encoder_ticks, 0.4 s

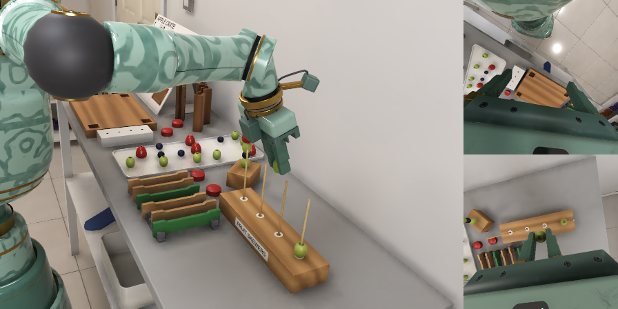R joints 80 115 -81 118 104 -73 -134, 317 -578 199, 36 -13 -92, -33 -94 0, 21. L joints 124 41 -92 143 147 -100 131, 255 138 282, 0 0 -100, 0 100 0, 110. Torso joints 364. Base. Camera -282 -969 548, 69 58 -43, 67 -74 8
2963,3357,1128,3388,3233,1213,522,21,3455,2518,1000,3680,3717,909,3539,110,364,0,0,2048

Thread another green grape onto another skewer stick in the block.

2965,3378,1111,3369,3237,1233,472,18,3456,2517,1000,3680,3717,909,3539,110,364,0,0,2048
